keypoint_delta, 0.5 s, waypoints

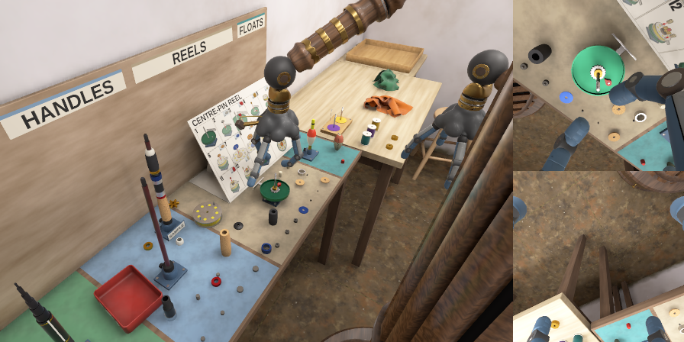R 559 579 761, 0 100 0, -95 0 31, 195, tips 0 -110 179, 109 0 179, 0 109 179, -109 0 179. L 60 605 793, 0 100 0, -84 0 55, 39, tips 0 30 169, 139 0 163, 0 -29 168, -141 0 162. Base. Camera 764, 0 63 78, 100 0 0

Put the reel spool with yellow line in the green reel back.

R499500500501500500501500500 L500501501370499586631499413t500580510i471500516m500419510r531500516 B500499500
